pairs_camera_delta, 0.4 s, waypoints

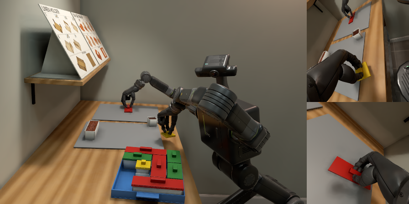R -167 23 1773, -7 97 25, -100 -6 -5, 11, tips 15 32 124, 24 57 126, 6 59 125, -10 40 63, -21 39 57. L 71 138 1284, -6 97 25, 57 24 -79, 13, tips 15 -32 125, 24 -59 125, 7 -61 125, -10 -42 59, -22 -41 53. Base. Camera 1365, 7 -97 -25

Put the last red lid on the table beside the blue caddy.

R: position x=+1 y=-16 z=-17 grip=-11 thumb thumb_x=+3 thumb_y=+20 thumb_z=-7 index index_x=-3 index_y=-12 index_z=-5 middle middle_x=+0 middle_y=-8 middle_z=-4 ring ring_x=+0 ring_y=+0 ring_z=-5 little little_x=+0 little_y=+1 little_z=-4 | L: position x=+0 y=+0 z=+0 grip=-13 thumb thumb_x=+1 thumb_y=-6 thumb_z=-1 index index_x=-1 index_y=+5 index_z=-2 middle middle_x=+0 middle_y=+1 middle_z=+0 ring ring_x=+0 ring_y=+1 ring_z=+0 little little_x=+0 little_y=+0 little_z=+0 | base forward=+0 left=+0 turn_left=+0.0
